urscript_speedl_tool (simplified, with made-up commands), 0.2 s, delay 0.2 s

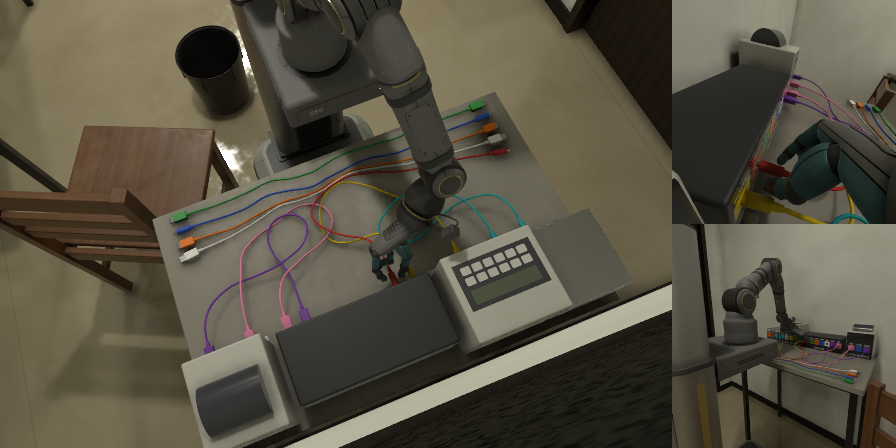R 58 921 240, 13 84 -52, -98 4 -19, 11, tips 12 24 104, 12 56 105, 6 38 55. Base. Camera 974, -5 94 35, 100 5 0

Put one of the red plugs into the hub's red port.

speedl(in_tool([-0.010, 0.004, -0.011, 0.25, 0.14, 0.01]), a=5)
rq_move(221)
set_thumb([0.000, 0.000, 0.000])
set_index([0.000, 0.000, 0.000])
set_middle([-0.002, 0.004, 0.008])
set_base([0.000, 0.000, 0.00])
